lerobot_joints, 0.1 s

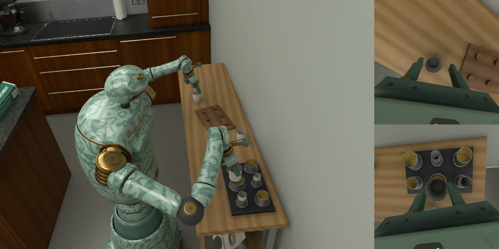R joints 81 25 -65 108 104 -122 -85, 512 -61 137, 34 13 -93, 35 -94 -1, 52. L joints 131 121 -110 107 -140 101 -14, 295 648 90, 30 18 -94, 50 -87 0, 64. Torso joints 309. Base. Camera 453 -898 1028, -12 78 -62, 99 10 -6
{"right_j1.pos": 81.3, "right_j2.pos": 24.7, "right_j3.pos": -65.3, "right_j4.pos": 108.0, "right_j5.pos": 104.1, "right_j6.pos": -122.0, "right_j7.pos": -84.7, "right_grip.pos": 47, "left_j1.pos": 131.2, "left_j2.pos": 120.8, "left_j3.pos": -109.8, "left_j4.pos": 107.1, "left_j5.pos": -140.4, "left_j6.pos": 100.8, "left_j7.pos": -14.1, "left_grip.pos": 58, "t1.pos": 308.5, "forward.pos": 0.0, "left.pos": 0.0, "turn_left.pos": 0.0}

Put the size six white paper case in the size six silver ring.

{"right_j1.pos": 80.8, "right_j2.pos": 24.2, "right_j3.pos": -65.2, "right_j4.pos": 107.1, "right_j5.pos": 103.2, "right_j6.pos": -121.7, "right_j7.pos": -85.5, "right_grip.pos": 45, "left_j1.pos": 131.2, "left_j2.pos": 121.5, "left_j3.pos": -110.6, "left_j4.pos": 107.1, "left_j5.pos": -140.3, "left_j6.pos": 99.7, "left_j7.pos": -14.0, "left_grip.pos": 55, "t1.pos": 308.5, "forward.pos": 0.0, "left.pos": 0.0, "turn_left.pos": 0.0}
